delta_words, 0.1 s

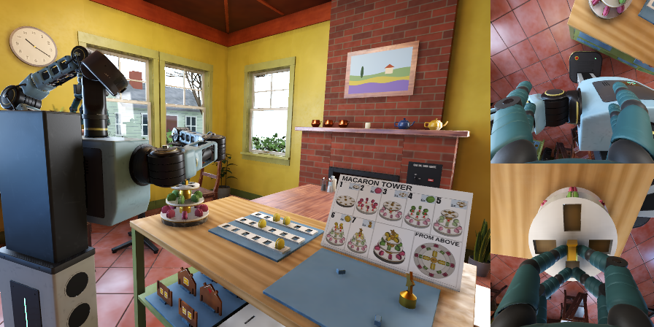R -292 265 1205, 2 100 0, -54 1 -84, 9, tips 19 -12 131, 19 13 131, -19 6 128, -19 -7 128. L -567 -2 949, 0 100 0, 94 0 -35, 112, tips 19 66 131, 19 -66 131, -19 -66 131, -19 66 131. Base. Camera 451, 0 14 99, 100 -3 0

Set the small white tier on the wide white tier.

R down 6 tipaway 0 close 9t500508497i500487494m500495498r500505498 L right 0 tipaway 0 B500500500
